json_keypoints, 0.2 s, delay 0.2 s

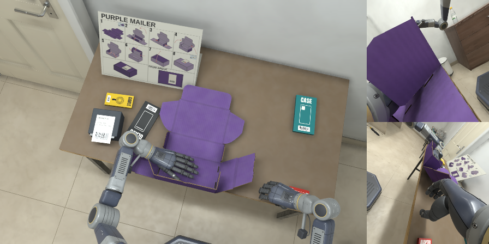R 446 -210 876, 3 15 -99, 19 97 16, 47, tips 15 16 124, 21 78 125, 4 78 125, -13 78 122, -28 80 109. L 467 163 796, -19 -50 -84, 3 86 -51, 30, tips 56 -104 74, 27 -144 97, 4 -153 102, -18 -145 98, -40 -124 85. Base. Camera 212 52 2279, 30 9 -95, 26 -97 -1
{"right": {"points": [442.1, -228.5, 994.4, 439.8, -242.5, 870.6, 452.3, -177.8, 881.1], "thumb": [15.1, 16.0, 124.5], "index": [21.0, 77.6, 125.2], "middle": [4.0, 78.0, 125.3], "ring": [-12.7, 77.7, 121.9], "little": [-27.7, 80.3, 109.3]}, "left": {"points": [490.1, 223.1, 897.3, 468.0, 184.4, 783.2, 466.7, 141.8, 808.7], "thumb": [56.1, -103.8, 74.4], "index": [26.6, -143.5, 96.6], "middle": [4.4, -153.5, 102.0], "ring": [-17.7, -144.5, 97.5], "little": [-40.0, -123.5, 84.7]}, "base": [0.0, 0.0, 0.000]}

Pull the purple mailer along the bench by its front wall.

{"right": {"points": [412.5, -200.5, 1046.0, 407.2, -210.3, 921.9, 438.9, -152.5, 934.1], "thumb": [15.2, 15.8, 124.5], "index": [21.0, 77.9, 125.1], "middle": [4.0, 78.1, 125.2], "ring": [-12.6, 77.9, 121.9], "little": [-27.7, 80.4, 109.3]}, "left": {"points": [490.4, 252.7, 899.0, 468.2, 214.1, 784.9, 466.9, 171.5, 810.4], "thumb": [55.8, -104.1, 74.6], "index": [26.6, -143.6, 96.5], "middle": [4.5, -153.1, 102.4], "ring": [-18.0, -144.0, 98.0], "little": [-39.9, -123.2, 85.1]}}
